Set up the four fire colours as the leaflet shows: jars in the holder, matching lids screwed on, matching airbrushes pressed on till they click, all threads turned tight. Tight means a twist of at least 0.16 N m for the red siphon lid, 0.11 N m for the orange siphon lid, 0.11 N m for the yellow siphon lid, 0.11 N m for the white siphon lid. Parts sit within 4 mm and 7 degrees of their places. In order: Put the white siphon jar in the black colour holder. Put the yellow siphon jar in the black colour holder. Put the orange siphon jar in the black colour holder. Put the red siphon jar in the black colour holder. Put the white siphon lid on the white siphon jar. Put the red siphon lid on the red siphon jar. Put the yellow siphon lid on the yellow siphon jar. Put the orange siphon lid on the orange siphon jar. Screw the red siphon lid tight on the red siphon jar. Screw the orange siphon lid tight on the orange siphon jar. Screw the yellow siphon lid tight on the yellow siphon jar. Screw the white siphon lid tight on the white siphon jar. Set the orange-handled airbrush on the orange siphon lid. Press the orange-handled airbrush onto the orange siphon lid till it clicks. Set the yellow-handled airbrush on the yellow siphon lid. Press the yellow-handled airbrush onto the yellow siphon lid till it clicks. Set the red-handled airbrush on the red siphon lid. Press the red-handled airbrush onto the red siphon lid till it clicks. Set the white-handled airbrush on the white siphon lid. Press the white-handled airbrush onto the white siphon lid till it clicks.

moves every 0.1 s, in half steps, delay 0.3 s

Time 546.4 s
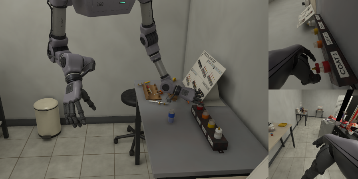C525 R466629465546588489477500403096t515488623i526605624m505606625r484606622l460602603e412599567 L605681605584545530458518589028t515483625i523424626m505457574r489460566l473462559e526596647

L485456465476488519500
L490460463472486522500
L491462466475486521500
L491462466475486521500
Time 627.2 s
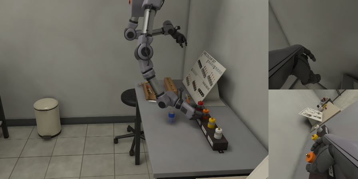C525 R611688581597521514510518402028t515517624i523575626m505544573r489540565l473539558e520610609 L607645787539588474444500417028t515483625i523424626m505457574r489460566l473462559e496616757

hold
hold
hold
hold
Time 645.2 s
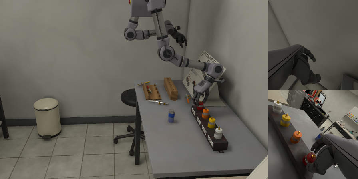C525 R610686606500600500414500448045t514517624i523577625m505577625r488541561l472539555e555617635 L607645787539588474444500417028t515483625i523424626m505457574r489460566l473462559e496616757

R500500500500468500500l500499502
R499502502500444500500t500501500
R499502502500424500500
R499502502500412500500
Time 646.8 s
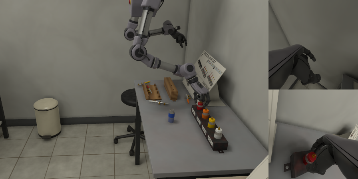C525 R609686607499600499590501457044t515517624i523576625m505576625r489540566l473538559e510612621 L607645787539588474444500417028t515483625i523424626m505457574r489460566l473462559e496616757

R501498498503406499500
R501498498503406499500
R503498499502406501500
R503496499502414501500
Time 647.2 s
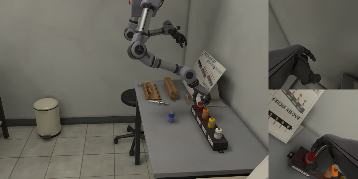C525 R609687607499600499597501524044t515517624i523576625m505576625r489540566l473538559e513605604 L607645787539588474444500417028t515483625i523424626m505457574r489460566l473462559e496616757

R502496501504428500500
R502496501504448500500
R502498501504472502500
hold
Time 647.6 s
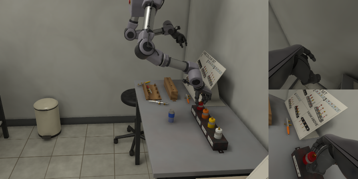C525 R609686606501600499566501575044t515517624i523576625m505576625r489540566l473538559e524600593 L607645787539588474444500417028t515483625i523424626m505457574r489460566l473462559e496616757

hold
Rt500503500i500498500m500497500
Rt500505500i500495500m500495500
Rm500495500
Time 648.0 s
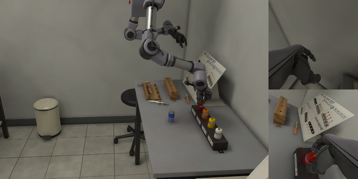C525 R610686607500600500556500583044t515517624i523576625m505576625r489540566l473538559e528600592 L607645787539588474444500417028t515483625i523424626m505457574r489460566l473462559e496616757

Rt500504500i500496500m500495500
Rt500504500i500496500m500495500
Ri500496500m500495500
Rt500504500i500496500m500495500
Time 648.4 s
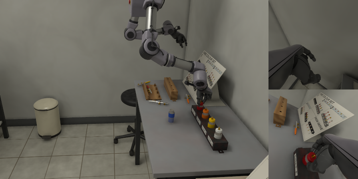C525 R610686607500600500556500583034t515522624i523572625m505571625r489540566l473538559e528600592 L607645787539588474444500417028t515483625i523424626m505457574r489460566l473462559e496616757

Rt500504500i500496500m500495500
Rt500499500i500496500m500500499
Rt500504499i500499500m500497499
R498500499t502517495i500494498m500492496r500500498l500500499
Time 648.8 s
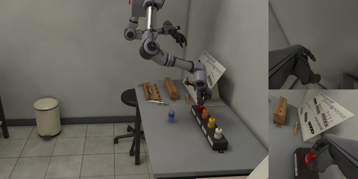C525 R610686607500600500556500583027t515525625i522567625m505566626r489540566l473538559e528600592 L607645787539588474444500417028t515483625i523424626m505457574r489460566l473462559e496616757

Rt503527492i499490497m500488496r500500497l500500497
Rt502524493i499489497
Rm500488496r500500497
Ri499488496m500487495r500500497l500500498
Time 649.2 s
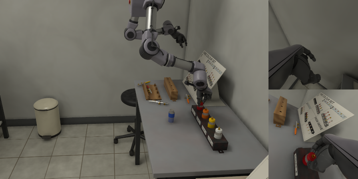C525 R609686606500600500556500583024t515527624i522566625m505565625r489540564l473538558e527600592 L607645787539588474444500417028t515483625i523424626m505457574r489460566l473462559e496616757

Rl500500498
Rr500500497l500500498
Ri499489497l500501498
R499502497r500501497l500501498
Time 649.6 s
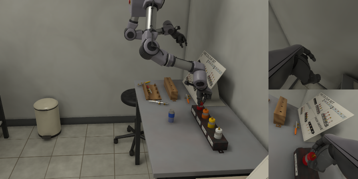C525 R609686606500600500556500583024t515527624i522566625m505565625r489540561l473538555e527600592 L607645787539588474444500417028t515483625i523424626m505457574r489460566l473462559e496616757

R497504489
R497504485498512499500r500501498l500501498
R497504489498532499500t503526491i499487496m500486494r500501498
R493506492499552502500t503528489i499485495m500484493r500501499
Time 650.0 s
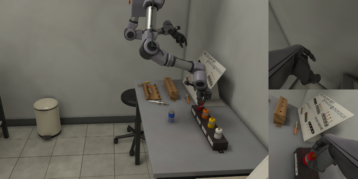C525 R609686606500600501556499583024t515527624i522566625m505565625r488541558l473539553e528600592 L607645787539588474444500417028t515483625i523424626m505457574r489460566l473462559e496616757

R492506493499570502500t503531487i499482494m500483492r500502499l500501499
R492506493497582501500t503530488m500482492
R491506495497588501500
R493504496497590501500
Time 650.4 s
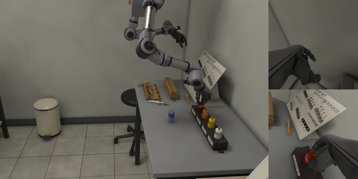C525 R609686605500600501580500559023t516529624i522568625m505566625r488542556l472540551e520600593 L607645787539588474444500417028t515483625i523424626m505457574r489460566l473462559e496616757

R492504498497592501500
R492504498497592501500
R494504499497590501500
R494504499497580501500
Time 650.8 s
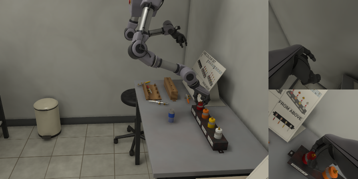C525 R609686605500600501600500500023t516529624i522568625m505566625r488543556l472540551e510606608 L607645787539588474444500417028t515483625i523424626m505457574r489460566l473462559e496616757

R496504500498566499500
R494506499498556499500
R492506498502546496500
R488506498503542495500
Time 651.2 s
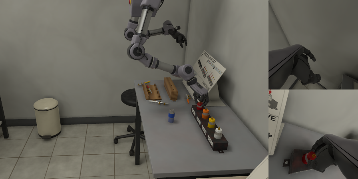C525 R609686606501600501584500446023t515528624i522567625m505565625r488543556l472540551e510612621 L607645787539588474444500417028t515483625i523424626m505457574r489460566l473462559e496616757

R485506499504540493500
R486508501503540495500
R487506502502540496500
R488506505500540500500
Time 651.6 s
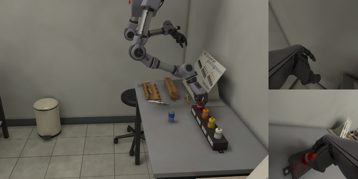C525 R608686606506600502564498423023t514528624i522567625m505566625r488543556l472540551e511614627 L607645787539588474444500417028t515483625i523424626m505457574r489460566l473462559e496616757

R488508505499540502500
R488508505499540502500
R488506505501540503500
R489506508500540504500
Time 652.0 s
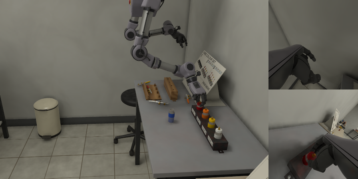C525 R608686606509600501540497409023t513529624i522567625m505566626r488543556l472540551e515616633 L607645787539588474444500417028t515483625i523424626m505457574r489460566l473462559e496616757

R489508508500540504500
R487506507501542503500
R487506507501542503500
R489506508501540503500
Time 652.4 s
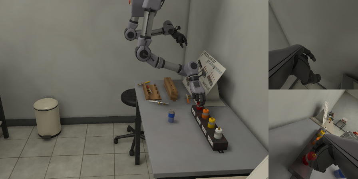C525 R609686607509600498514497401023t513529624i522567625m505566626r488543556l472540551e521618638 L607645787539588474444500417028t515483625i523424626m505457574r489460566l473462559e496616757

R490506506501540503500
R493506505501540503500
R494506506501540503500
R493506508501540503500
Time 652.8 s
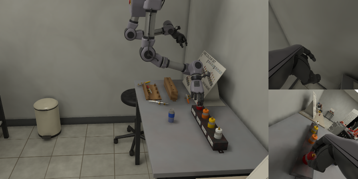C525 R608686607508600496486497401023t515528624i522567625m505565625r488543556l472540551e528620641 L607645787539588474444500417028t515483625i523424626m505457574r489460566l473462559e496616757

R493506508501538503500
R495506509501540503500
R495506509502540501500
R497506510502540501500
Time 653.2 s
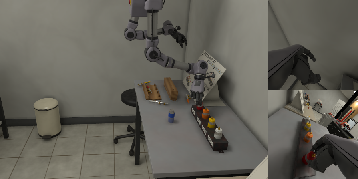C525 R609686608506600494460497408023t514528624i522567625m505566625r488543556l472540551e537620642 L607645786539588474444500417028t515483625i523424626m505457574r489460566l473462559e496616757

R497506510502540501500
R501506507504532502500
R502504501507518504500
R505502496511506506500t506530488
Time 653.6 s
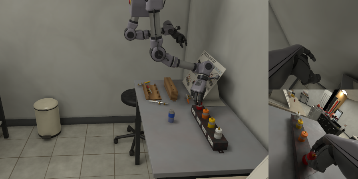C525 R609686608505600492436497423023t514528624i522567625m505566625r488543556l472540551e544619642 L607645786539588474444500417028t515483625i523424626m505457574r489460566l473462559e496616757

R505500491512502507500
R505500491t503517495i499490497m500490496
R503498495504500502500t499502500i500499500m500499500
Rt498500500i500501500m500501500
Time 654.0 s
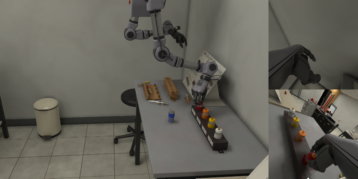C525 R609686607501600498431499428023t515528624i522567625m505565625r488543556l472540551e549618639 L607645787539588474444500417028t515483625i523424626m505457574r489460566l473462559e496616757

Rt498500499
Rt499501499i500501500m500501500
Rt500500499i500501500m500501500
Rt500497500i500505500m500505500
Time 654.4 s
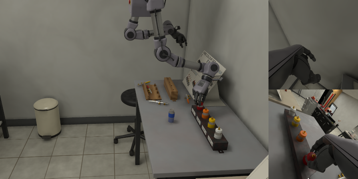C525 R610686606500600500431500428027t514525624i522568625m505567626r488543556l472540551e550618638 L607645787539588474444500417028t515483625i523424626m505457574r489460566l473462559e496616757

Rt501492500i501509500m500509499r500498504l500498504
Rt501491500i501509500m500509499r500497506l500499504
Rt501494501i500504500m500505500r500498507l500499504
Rr500499506l500499505
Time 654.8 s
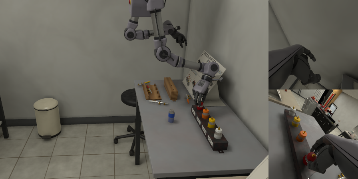C525 R610686606500600500431500428035t514522624i523573625m505572625r488543556l472540551e550618638 L607645787539588474444500417028t515483625i523424626m505457574r489460566l473462559e496616757

Rt501500500i500499500
R500502500500492500500i500499500m500499500r500500503l500499504
R500502500500474500500t500501500
R500500500502452501500r500500501
